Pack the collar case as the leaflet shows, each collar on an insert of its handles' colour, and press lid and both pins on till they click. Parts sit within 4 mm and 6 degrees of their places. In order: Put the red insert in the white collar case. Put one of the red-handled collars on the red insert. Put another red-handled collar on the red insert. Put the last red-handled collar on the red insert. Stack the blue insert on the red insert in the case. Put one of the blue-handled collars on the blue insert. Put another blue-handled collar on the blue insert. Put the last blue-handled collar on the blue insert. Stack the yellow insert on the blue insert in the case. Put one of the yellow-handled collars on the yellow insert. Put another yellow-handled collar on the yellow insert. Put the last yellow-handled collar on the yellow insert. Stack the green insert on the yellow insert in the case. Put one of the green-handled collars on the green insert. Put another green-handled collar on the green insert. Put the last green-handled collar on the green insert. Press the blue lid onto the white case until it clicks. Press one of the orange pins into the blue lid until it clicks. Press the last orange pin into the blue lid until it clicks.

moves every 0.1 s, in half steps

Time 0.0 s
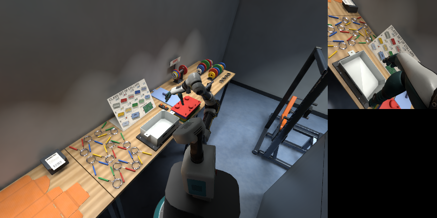C540 R532686484500600500403500526096t515488623i521606624m504606625r487607622l472604602e604699494

R499492496
R500490494e497500503
R501482496e491496506
R501472496e489488508
R501460496501500501500e494474506
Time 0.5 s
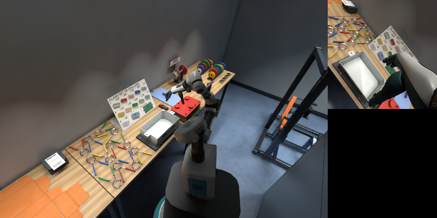C540 R532683484500600500403500526096t515488623i521606624m504606625r487607622l472604602e604698494

R501452493e497464506
R500446494e533432484
R500438494e575392450
R500436494e572388448
R499442493e530424479
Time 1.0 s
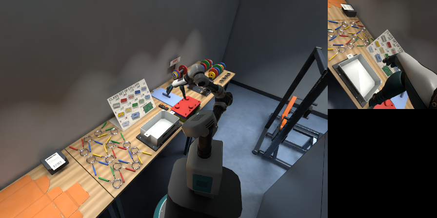C540 R533672484500600500403500526096t515488623i521606624m504606625r487607622l472604602e616676486

R496446496e510446496
R494448500e506450500
R496448499e507448499
R497452494e499462510
R497452494e500458506
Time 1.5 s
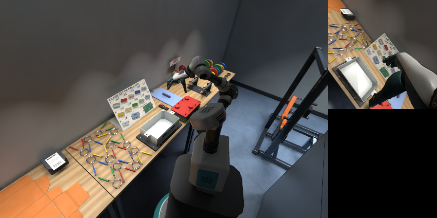C540 R533658484499600500403499526096t515488623i521606624m504606625r487607622l472604602e620661484

R496450496e506450500
R494448497e508444494
R496450496e503454503
R496452496e501456504
R494450497e504450499
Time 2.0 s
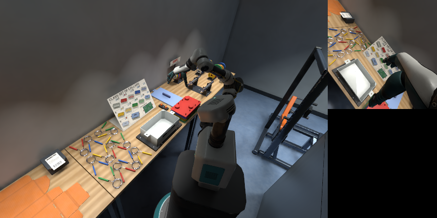C540 R533647484499600500403499526096t515488623i521606624m504606625r487607622l472604602e622646482

R494454497e500456503
R496452496e500458503
R496454496e500460506
R496454499e500456503
R494458497e496468510
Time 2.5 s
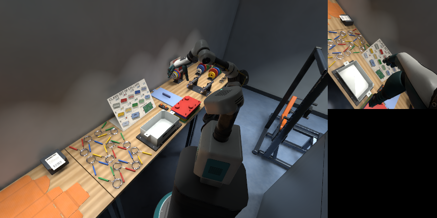C540 R533637484499600500403499526096t515488623i521606624m504606625r487607622l472604602e624632481

R494456497e497464509
R494456497e496462507
R494456497e494464509
R494456497e496466510
R494456497499500499500e494466509
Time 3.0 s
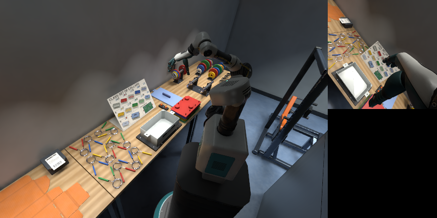C540 R532627484499600500403499526096t515488623i521606624m504606625r487607622l472604602e625620480

R494460497e486482523
R494468497e475508540
R494480497e478514531
Re490508513
hold
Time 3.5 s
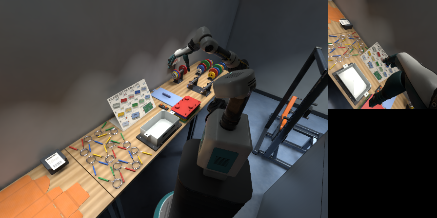C540 R532621484500600499403500526096t515488623i521606624m504606625r487607622l472604602e622618485

hold
hold
hold
hold
E502508
E507532
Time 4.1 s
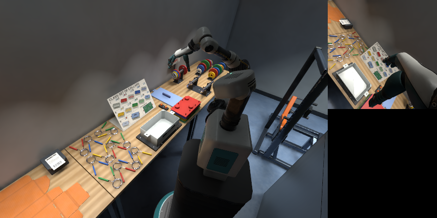C540 R532621484500600499403500526096t515488623i521606624m504606625r487607622l472604602e622617484

R494494497 E514561
E518582
E519584
E514563
hold
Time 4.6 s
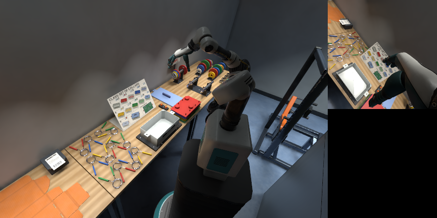C540 R532621484500600499403500526096t515488623i521606624m504606625r487607622l472604602e622617484

hold
hold
hold
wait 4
Ri501500500r500489501l500498501
Ri502500500m501500500r500458494l502476507
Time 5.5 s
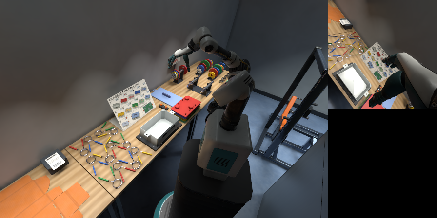C540 R532621484500600499403500526096t515488623i522605624m504606625r487600622l472602603e622617484

Ri502500500m502500500r502437467l506446496
Rm502500500r503449447l507439468
Rr502476457l505461455
Rl501489465
Rr500500496l500501484
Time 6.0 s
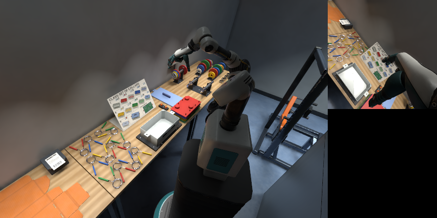C540 R532621484500600499403500526096t515488623i523606624m506606625r490539571l478538564e622617484

Rr500500498l500501494
Rr500501495l501500497
R492496499
R487498503503498500500
R480502507
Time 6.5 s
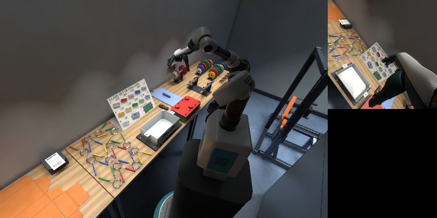C540 R532621484500600500403500525096t515488623i523606624m506606625r490540566l479539560e622617484

R472506510501496502500
R468510514503496503500
R461514519503494503500
R456518522504494502500
R450522521505494503500
